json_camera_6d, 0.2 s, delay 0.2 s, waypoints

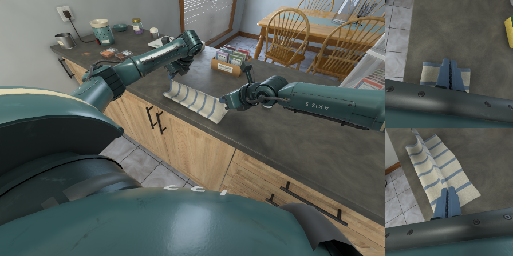R 117 -109 570, -41 -7 91, 84 -42 34, 2. L -96 -238 682, -44 23 87, 67 -56 49, 2. Camera 441, 0 -65 -76
{"right": {"position": [0.117, -0.109, 0.570], "rotation": [-0.355, -0.906, -0.228, 0.842, -0.416, 0.342], "gripper": 0.002}, "left": {"position": [-0.096, -0.238, 0.682], "rotation": [-0.594, -0.798, -0.096, 0.671, -0.558, 0.487], "gripper": 0.002}}

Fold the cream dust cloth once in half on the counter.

{"right": {"position": [0.124, -0.107, 0.581], "rotation": [-0.355, -0.907, -0.227, 0.843, -0.416, 0.342], "gripper": 0.002}, "left": {"position": [-0.087, -0.237, 0.692], "rotation": [-0.594, -0.799, -0.097, 0.672, -0.559, 0.485], "gripper": 0.005}}
